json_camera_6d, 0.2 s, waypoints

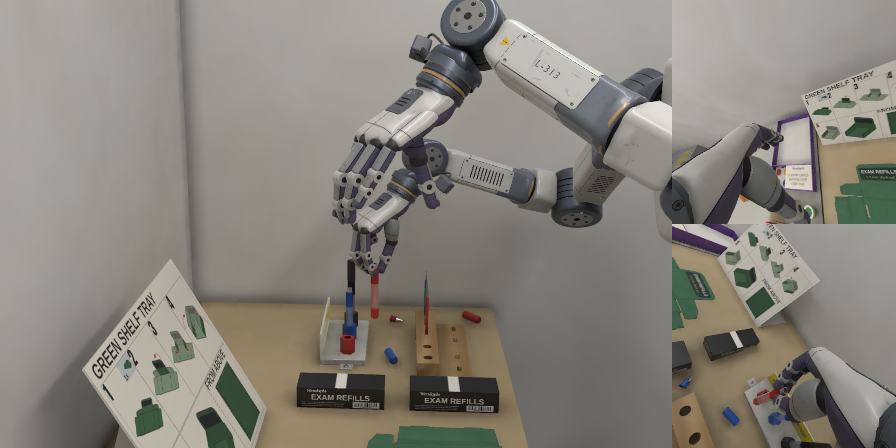R 73 79 1685, -1 96 29, -90 11 -42, 5, tips 15 37 124, 24 56 125, 7 58 125, -10 43 56, -22 41 51. L 60 -23 1066, 0 96 27, 92 -11 38, 96, tips 15 12 123, 21 -106 124, 4 -106 125, -13 -107 122, -28 -104 102. Base. Camera 718, 0 -96 -27
{"right": {"position": [0.073, 0.079, 1.685], "rotation": [0.430, 0.263, -0.864, -0.903, 0.111, -0.416], "gripper": 0.005, "thumb": [0.015, 0.037, 0.124], "index": [0.024, 0.056, 0.125], "middle": [0.007, 0.058, 0.125], "ring": [-0.010, 0.043, 0.056], "little": [-0.022, 0.041, 0.051]}, "left": {"position": [0.060, -0.023, 1.066], "rotation": [-0.398, -0.247, 0.884, 0.918, -0.110, 0.382], "gripper": 0.096, "thumb": [0.015, 0.012, 0.123], "index": [0.021, -0.106, 0.124], "middle": [0.004, -0.106, 0.125], "ring": [-0.013, -0.107, 0.122], "little": [-0.028, -0.104, 0.102]}, "base": [0.000, 0.000, 0.000]}

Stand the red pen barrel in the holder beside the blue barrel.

{"right": {"position": [0.035, 0.074, 1.691], "rotation": [0.430, 0.274, -0.860, -0.903, 0.107, -0.417], "gripper": 0.000, "thumb": [0.016, 0.047, 0.121], "index": [0.022, 0.052, 0.124], "middle": [0.006, 0.052, 0.123], "ring": [-0.010, 0.044, 0.055], "little": [-0.021, 0.041, 0.051]}, "left": {"position": [0.060, -0.023, 1.066], "rotation": [-0.397, -0.248, 0.884, 0.918, -0.110, 0.381], "gripper": 0.096, "thumb": [0.015, 0.012, 0.123], "index": [0.021, -0.106, 0.124], "middle": [0.004, -0.106, 0.125], "ring": [-0.013, -0.107, 0.122], "little": [-0.028, -0.104, 0.102]}, "base": [0.000, 0.000, 0.000]}
